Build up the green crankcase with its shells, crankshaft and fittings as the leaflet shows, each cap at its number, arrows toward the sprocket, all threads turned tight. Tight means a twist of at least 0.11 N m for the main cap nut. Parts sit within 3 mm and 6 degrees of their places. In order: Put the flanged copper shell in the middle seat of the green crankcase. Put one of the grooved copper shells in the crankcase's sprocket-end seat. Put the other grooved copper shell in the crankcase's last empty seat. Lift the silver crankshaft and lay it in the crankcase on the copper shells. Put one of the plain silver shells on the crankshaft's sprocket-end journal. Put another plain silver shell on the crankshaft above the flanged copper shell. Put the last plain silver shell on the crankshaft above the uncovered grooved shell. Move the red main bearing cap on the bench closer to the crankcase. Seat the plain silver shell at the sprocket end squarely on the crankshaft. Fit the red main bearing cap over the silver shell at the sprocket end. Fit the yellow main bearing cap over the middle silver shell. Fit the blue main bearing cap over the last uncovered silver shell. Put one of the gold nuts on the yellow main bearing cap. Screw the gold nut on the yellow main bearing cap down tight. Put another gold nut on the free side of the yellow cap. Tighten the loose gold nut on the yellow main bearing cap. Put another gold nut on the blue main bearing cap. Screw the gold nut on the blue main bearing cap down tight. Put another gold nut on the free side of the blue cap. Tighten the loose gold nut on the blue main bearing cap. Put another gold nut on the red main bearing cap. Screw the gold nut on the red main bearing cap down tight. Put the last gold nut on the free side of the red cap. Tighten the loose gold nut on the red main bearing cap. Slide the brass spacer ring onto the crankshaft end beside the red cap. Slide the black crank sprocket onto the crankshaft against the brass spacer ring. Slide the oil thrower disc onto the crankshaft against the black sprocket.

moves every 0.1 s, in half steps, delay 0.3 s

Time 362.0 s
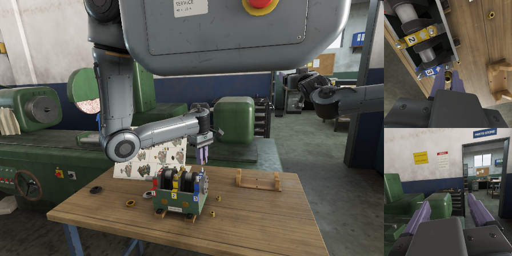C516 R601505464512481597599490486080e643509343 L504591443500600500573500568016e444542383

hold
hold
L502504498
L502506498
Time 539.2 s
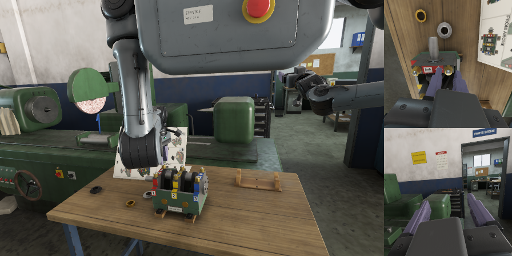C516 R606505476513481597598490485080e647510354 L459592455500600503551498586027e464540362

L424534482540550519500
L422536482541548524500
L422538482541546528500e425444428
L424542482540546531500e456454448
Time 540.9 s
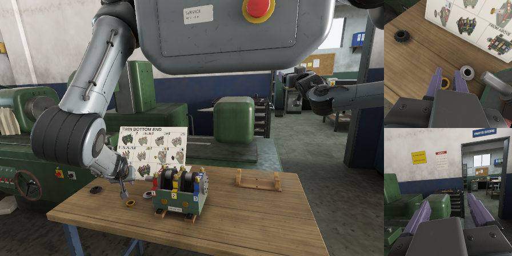C516 R606505476513481597598490485080e647510354 L421611446489571570599500516027e442522334

R500548500e498544500 L500548500e501544504
R500544500e498542500 L500542500e500542502
R500532500e502536500 L500530500e499536496
R500514500e504520501 L500514500e499522496
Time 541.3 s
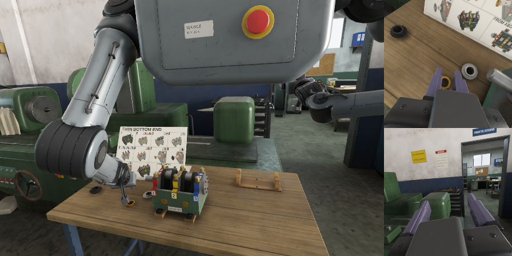C516 R606513476513481597598490485080e646519354 L421620446489571570599500516027e442531334

hold
hold
hold
hold
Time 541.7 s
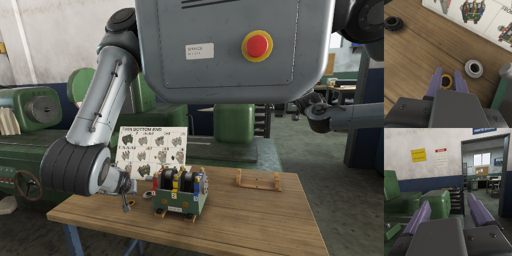C516 R606519476513481597598490485080e647524354 L421625446489571570599500516027e442536334

L500500500500500500531
hold
hold
hold
hold
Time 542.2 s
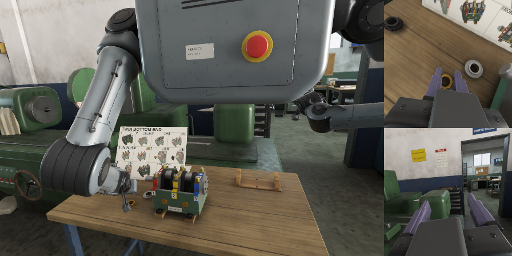C516 R606519476513481597598490485080e647524354 L421625446489571570599500516027e442536334

hold
L500502500
L500512498500496500500
L500524498500492500500
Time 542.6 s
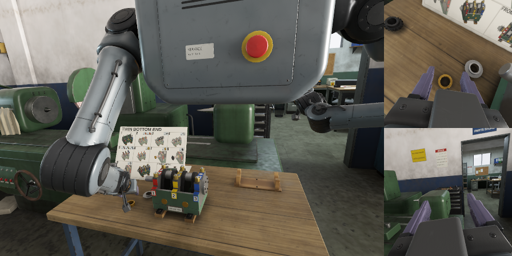C516 R606519476513481597598490485080e647524354 L421625446489571570599500516058e442536334

L500534498
L500536498500498500500
L498534500
L500528500
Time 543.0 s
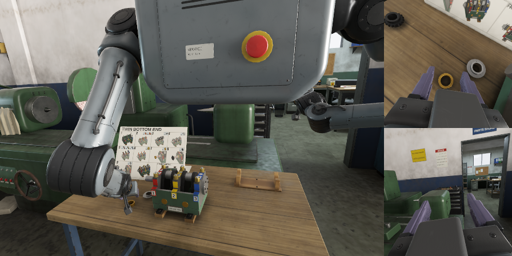C516 R606519476513481597598490485080e647524354 L421629446486571569598500519058e444537335

L500516500
hold
hold
hold
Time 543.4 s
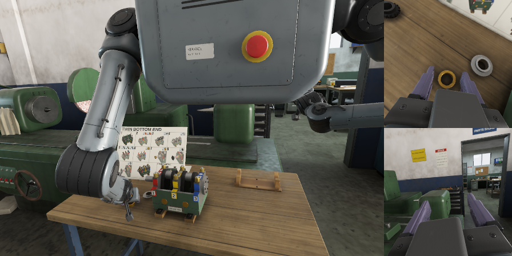C516 R606519476513481597598490485080e647524354 L421636446486571569598500520058e444540338

L500500500500500500460
L500500500500500500460
L500500500500500500460
hold
L500500500500500500460
L500500500500500500461
hold
